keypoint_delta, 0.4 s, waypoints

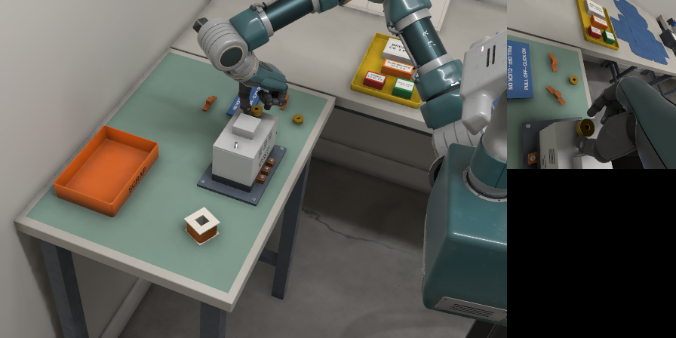R 68 853 1026, -1 100 0, 83 1 55, 18, tips 15 23 125, 16 69 126, 6 44 74, -10 40 66, -22 40 59. Base. Camera 977, 5 71 70, 100 -7 0

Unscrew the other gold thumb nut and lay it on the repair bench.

R501498500503501504497501497t500501499i500499500m500499500r500500500l500500499 B500500500
